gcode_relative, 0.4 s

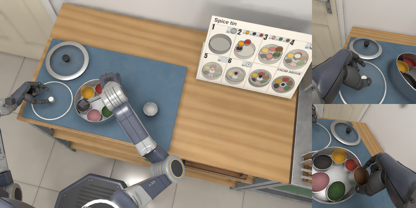R 532 -56 137, 0 0 -100, 85 53 0, 34, tips 15 13 125, 15 80 125, 6 45 62, -10 43 56, -22 41 51. L 474 206 83, 23 -65 -72, -94 -34 0, 22, tips 15 -21 125, 15 -73 126, 6 -43 75, -9 -40 66, -22 -39 60. Base. Camera 164 -326 1212, 31 7 -95, 23 -97 0

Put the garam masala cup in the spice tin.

T1 G91 G1 X0.7 Y1.5 Z-36.8 A0.0 B0.0 C0.0 S18.9
T1 M100 (thumb) 1.1 0.5 0.1
T2 G91 G1 X0.0 Y0.0 Z0.0 A0.0 B0.0 C0.0 S21.1
